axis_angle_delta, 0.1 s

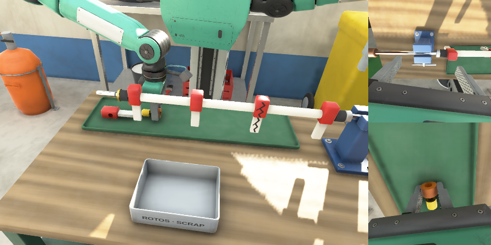R 483 -47 20, 1 0 -100, 99 17 1, 30. L 507 474 264, 0 0 -100, 0 -100 0, 110. Camera 1035 193 454, -76 -21 -62, -29 96 3

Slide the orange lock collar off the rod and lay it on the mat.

right position: 0.0 0.0 -0.1; rotation: -0.97 0.20 -0.10 0.1; gripper: 4.3
left position: 0.0 0.0 0.0; rotation: 0.85 -0.52 -0.12 0.1
